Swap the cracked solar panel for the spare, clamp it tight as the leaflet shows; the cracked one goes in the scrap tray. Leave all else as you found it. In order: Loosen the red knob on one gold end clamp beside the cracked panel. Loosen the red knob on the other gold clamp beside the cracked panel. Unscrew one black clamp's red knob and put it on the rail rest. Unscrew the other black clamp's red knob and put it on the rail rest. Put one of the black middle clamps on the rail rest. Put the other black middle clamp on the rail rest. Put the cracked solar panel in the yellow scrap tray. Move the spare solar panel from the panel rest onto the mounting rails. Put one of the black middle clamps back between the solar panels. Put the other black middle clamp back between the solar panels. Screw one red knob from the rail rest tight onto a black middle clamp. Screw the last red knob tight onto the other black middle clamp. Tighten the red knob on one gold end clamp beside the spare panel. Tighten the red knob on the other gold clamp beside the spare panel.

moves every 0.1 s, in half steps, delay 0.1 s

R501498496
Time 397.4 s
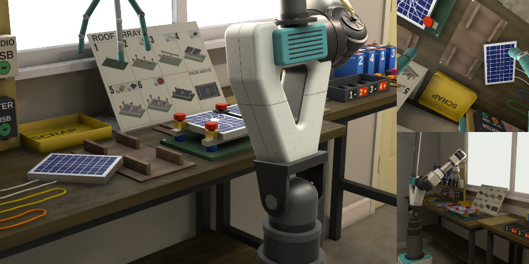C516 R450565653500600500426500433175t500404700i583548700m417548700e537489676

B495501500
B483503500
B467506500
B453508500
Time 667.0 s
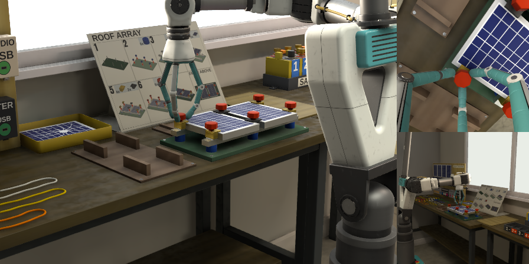C516 R488611671500600500574500432029t500478699i518510699m482510699e574539693

Rt500525491i469482486m532482486
Rt500527490i465480483m536480483
R502496498502504500500
R500496498502524500500t500530488i461477479m540479479
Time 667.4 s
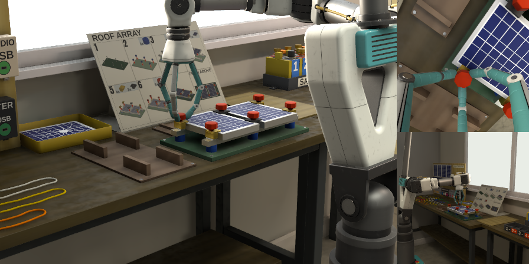C516 R488611671500600500574500432024t500481698i516510699m484508699e574539693

R502496498502550500500t500534486i456475476m544477476
R502496498500584500500t500537483i452472471m549474471
R502496498500614500500
R502496498500632500500m549475472
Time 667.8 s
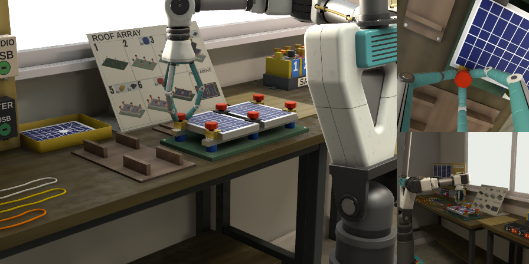C516 R487611671500600500552500414023t500482698i516510698m485507698e574539693

R502496498500642500500
R503496496500644500500
R503496496500644500500
R503496496502644498500
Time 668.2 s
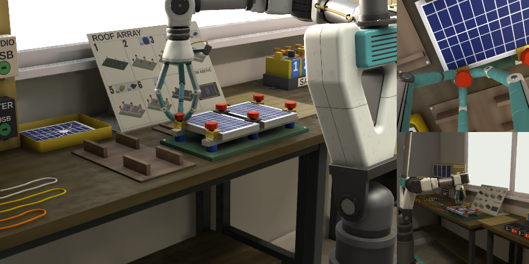C516 R487611671500600500468500405023t500482697i518508699m486509698e574538693

R503496494500642498500t500536484i451475472m547473472e500488498
R503496494500624498500
R505496493500600500500i447479472m542470473
R501496496500480500500i445482472m539468474
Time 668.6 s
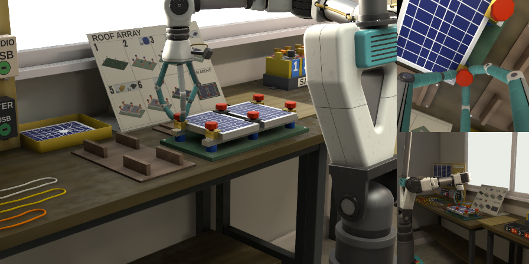C516 R487611672500600500418500443024t500483697i522504699m491513698e574536693

R499496496i443484470m539464473
Rt501535485i443486470m538461472
R498496500502478500500
Rt501535485i447482471m544465470
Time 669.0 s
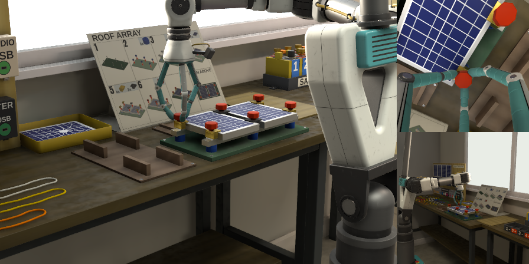C516 R488611671500600500427500432023t500483697i517507698m486511699e574536693

Rt501525491i463484483m534475482
R494494499t500507498i488496497m511492497
R494492499t500499500i501500500m500500501
Rt500499500i501501500m499501500
Rt500499499i501501499m498501499
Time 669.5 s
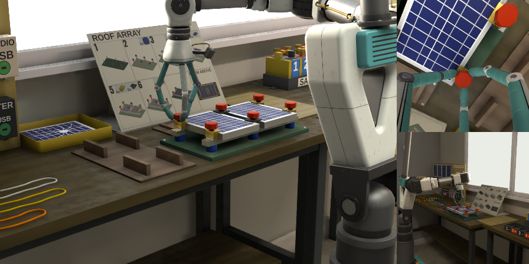C516 R488611671500600500428500431026t500480698i518507699m485512700e574536693

Rt500499499i500501499m498501499
Rt500496500i502503499m493503500
R499496496t500493501i503505500m493502500
Rt500494502i503506501m495501501
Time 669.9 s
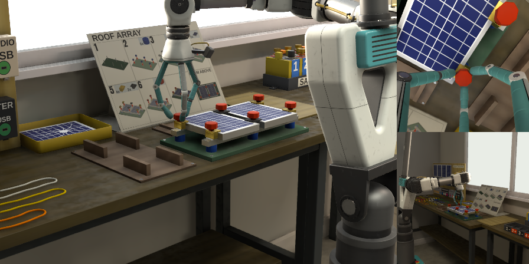C516 R487610671500600500428500431033t500478697i522509699m482513699e574536692

R501490496500486500500t500498502i501503501
R501478496500464500500m499499500
R501464496500432500500t500501500
R500454498500400500500
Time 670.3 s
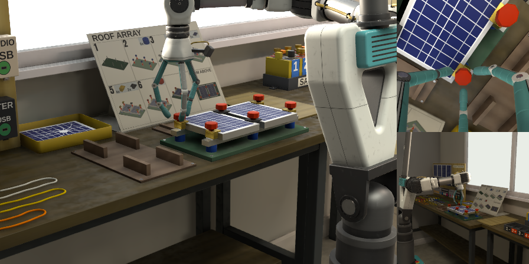C516 R487609671500600500432500426042t500473700i524514700m477514700e574536692

R501454496502380498500
R503458494502368498500
R505468491502364498500
R508476487500364500500
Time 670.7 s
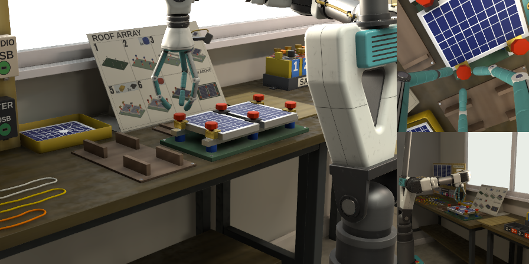C516 R487602671500600501485501401042t500473699i524514700m477514699e574534692

R513486484500364500500
R515492480500364498500
R520496477500364498500
R523496471500364498500
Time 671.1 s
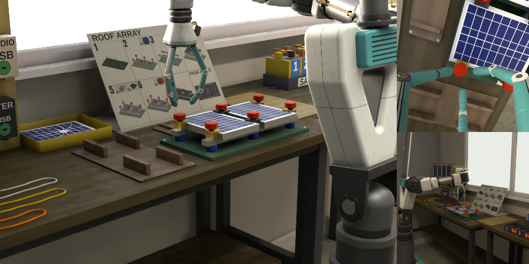C516 R489600669500600501565501424042t500473699i524514700m477514699e575535693

R527498468500364500500e517508509
R530498464500364500500e519506509
R532498462500364500500
R535498459500364498500
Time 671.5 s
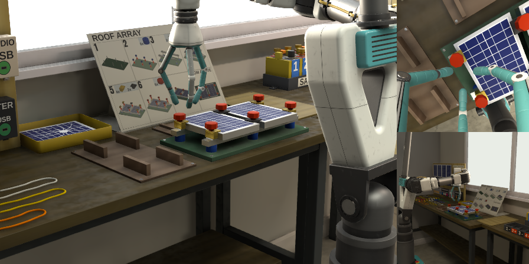C516 R494600664500600501599500489042t500473699i524514700m477514699e577536694

R537498459500364498500
R537498459500362498500
R535498459498362498500
R532498460498364498500
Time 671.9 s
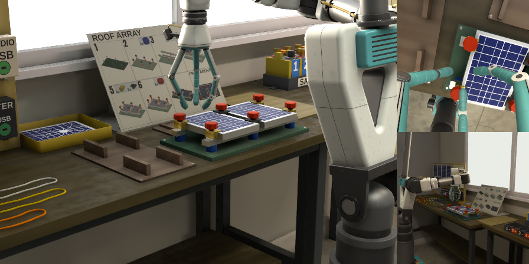C516 R499600659500600501585500553042t500473699i524514700m477514699e579537695

R530498462500364498500e511510506
R527498468500364500500e513508506
R525498471500364500500
R522500475498364498500
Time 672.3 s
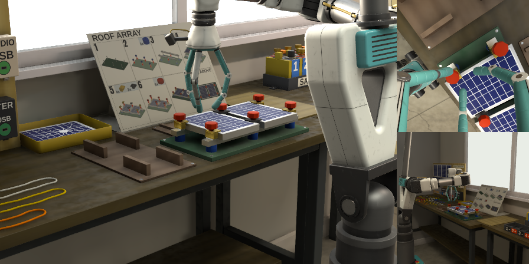C516 R504600652500600501515499599042t500473699i524514700m477514699e581539696

R517504478500364498500
R513510482500364498500
R508518485500364500500
R505526491500364498500
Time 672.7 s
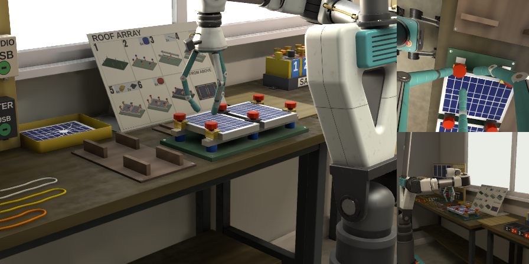C516 R507600650500600501451499587042t500473699i524514700m477514699e581541696

R503536494500364498500e505526505
R501542496500364498500
R501540496500378500500
R500532498500400500500i500499500
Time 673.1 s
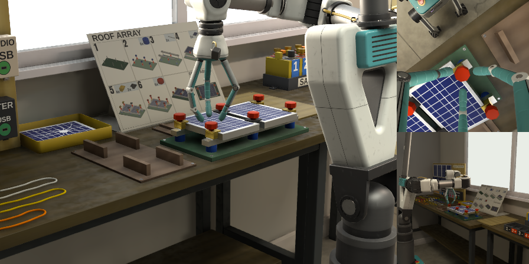C516 R508607649500600501402500521042t500473699i524514700m477514699e581546696

R500518498500432500500t500504500i496497500m504498500
R500508498500462500500
Rt500504500i496498500
Rt500504500i496498500m503498500
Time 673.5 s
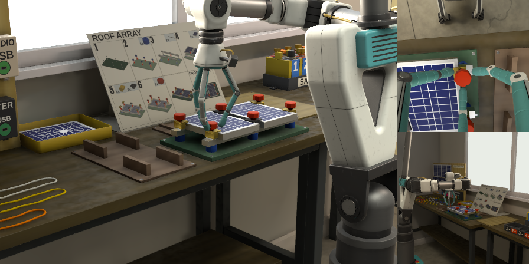C516 R508610649500600500401500485035t500476699i521512700m479512699e581548697

Rt500504500i496498500m503498500
Rt500504500i496498500m503498500
Rt500499500i500500499m503498501
Rm504498501
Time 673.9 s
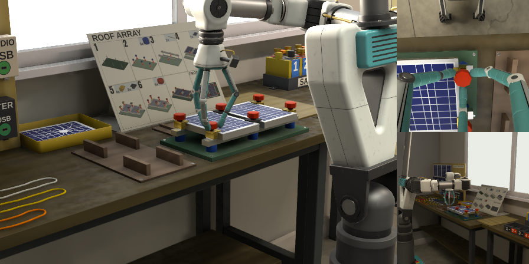C516 R508610649500600500402500482029t500479700i518511700m483510700e581548697

Rt500507498i491495497m507496498
Rt500517495i479488493m518490492
Rt500520493i475485490m522487489
hold
Rt500518494i476486491m521488491
Rm521489491
hold
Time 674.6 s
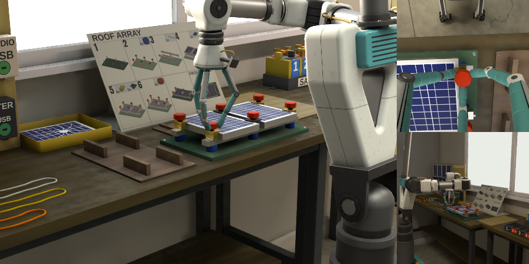C516 R508610649500600500402500483024t500481699i517510699m485508699e581548697

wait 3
R499494496
hold
hold
R499494496500524500500t500519494i474485489m523489491
R499494496500550500500t500522493i471483487m526487489
R499494496500588500500t500524491i468482485m529485487
R499494496500616500500t500526491i467481484m531484486
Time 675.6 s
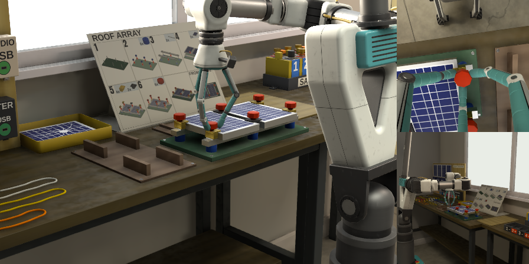C516 R508610649500600500400500497024t500481699i517510699m485508699e581548697

R499494496502636500500e502490500
R497494495502646500500
R497494495500648500500
R497494495500648502500
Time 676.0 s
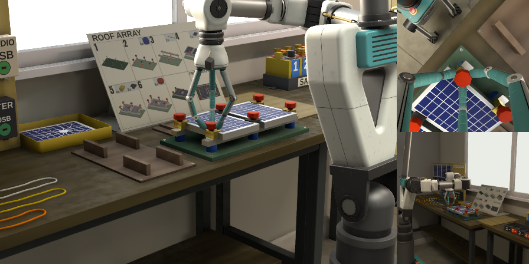C516 R508610649500600501431500572024t500481699i516510699m485508699e581547697

R497494495500648502500
R497494495502648502500
R494494497500650500500e504490501
R494494497500650502500t500525491m532486486
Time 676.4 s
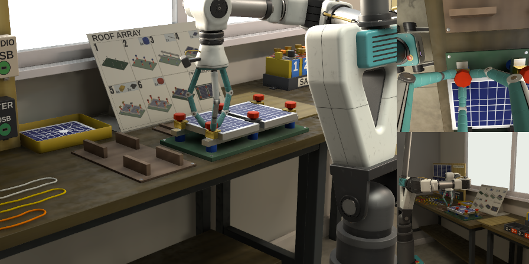C516 R508610649500600501494499600024t500481699i516510699m484508699e581547697

R494494497500650502500
R496494499502648502500
R496494499502648500500
R496494499502648500500
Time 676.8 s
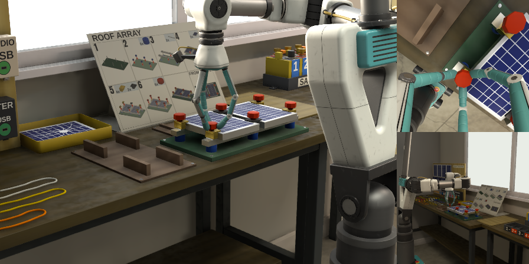C516 R508611648500600500576499565024t500482698i516511699m484509699e581545696

R496494499502650502500e506488501
R496494499502650502500
R498494502502650502500
R498494502502650502500
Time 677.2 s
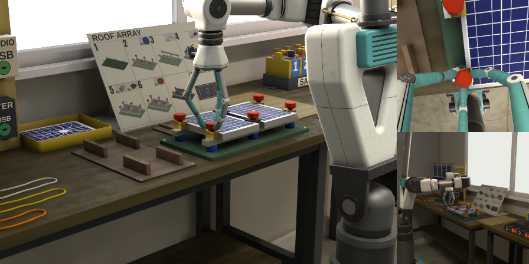C516 R508611648500600500600500499024t500482698i516511699m485510699e581544696

R498494502500648502500
R498494500502648500500i467479484
R500494500500648500500e506486501
R500494500502650500500
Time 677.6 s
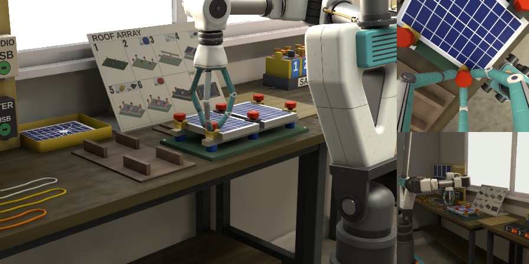C516 R507611648500600500560500420024t500483698i517511699m486510699e581543696

R500494500502650500500
R500494498502648500500
R500494498502648500500t500523491i465480483
R500494498502644502500t500517494i473485489m523488491
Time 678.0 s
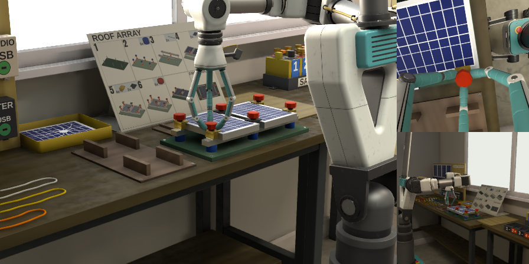C516 R507611649500600500492500400024t500482698i517510699m486510699e582541696

R501494496500626502500t500506498i490495497m508496497
R501494496500600500500t500499500i500501500m499500500
R501494496500562500500i501501500m499501500
R499494496500532500500t500499500i501501500m498501500
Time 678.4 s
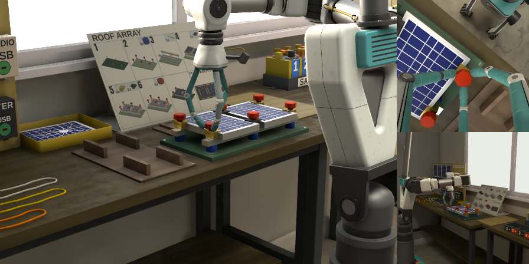C516 R507610649500600500429500430028t500480699i519511700m484511699e582540696

Rt500499500i501501500m498501500
Rt500498500i502502500m497502500
hold
Rt500499499
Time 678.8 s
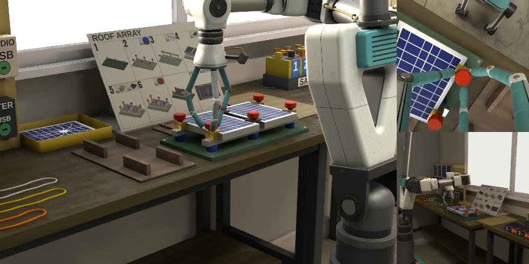C516 R507610649500600500425500434033t500477699i521512700m482513699e582539696

hold
hold
R502500498
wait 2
Rt500499501m498500500
